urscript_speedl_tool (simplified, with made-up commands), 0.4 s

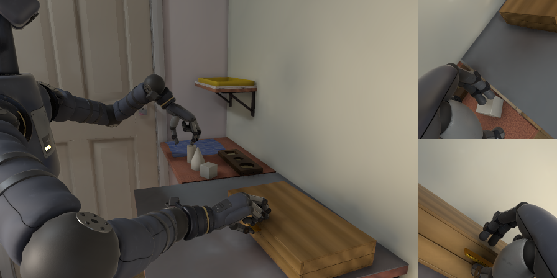R 117 380 632, 71 65 27, 61 -76 23, 32, tips 15 23 124, 24 70 125, 6 70 125, -10 40 66, -21 39 60. L -87 280 999, 0 100 0, -100 0 9, 40, tips 15 -19 124, 23 -74 125, 6 -74 125, -10 -40 66, -21 -39 59. Base. Camera 1216, 0 26 96, 100 0 0

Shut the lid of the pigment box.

right: speedl(in_tool([0.000, -0.002, 0.001, 0.01, 0.00, 0.00]), a=5)
right: rq_move(216)
right: set_thumb([0.001, 0.029, -0.005])
right: set_index([-0.002, -0.017, -0.002])
right: set_middle([0.000, -0.016, -0.003])
right: set_ring([0.000, 0.000, -0.008])
right: set_little([0.002, 0.000, -0.009])
left: speedl(in_tool([0.000, 0.000, 0.000, 0.00, 0.00, 0.00]), a=5)
left: rq_move(149)
left: set_thumb([0.000, 0.000, 0.000])
left: set_index([0.000, 0.000, 0.000])
left: set_middle([0.000, 0.000, 0.000])
left: set_ring([0.000, 0.000, 0.000])
left: set_little([0.000, 0.000, 0.000])
set_base([0.000, 0.000, 0.000])
